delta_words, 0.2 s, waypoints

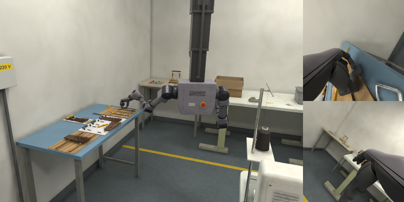R 682 642 2333, 2 88 47, 4 -47 88, 96, tips 15 -12 123, 26 105 124, 5 106 125, -16 106 122, -40 102 103. L -299 773 2367, -34 89 -30, 80 11 -58, 10, tips 15 -27 108, 22 -61 110, 5 -44 70, -11 -40 62, -27 -38 57. Base. Camera 773, 0 28 96, 100 -1 0

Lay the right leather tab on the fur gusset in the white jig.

R right 1 near 1t500500500 L near 1 tipaway 0 close 10t501495498i499505497m500500497r500500497l500500499
